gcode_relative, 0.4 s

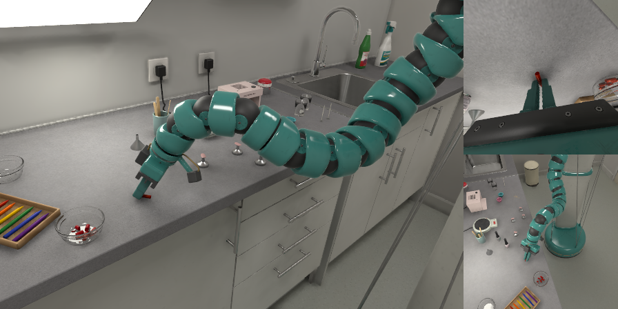R 715 -404 15, 40 -27 -87, 56 83 0, 7. Camera 840 279 497, -41 -78 -48, -90 43 7

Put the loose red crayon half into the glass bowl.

G91 G1 X5.1 Y3.6 Z16.9 A0.1 B0.1 C0.2 S4.6
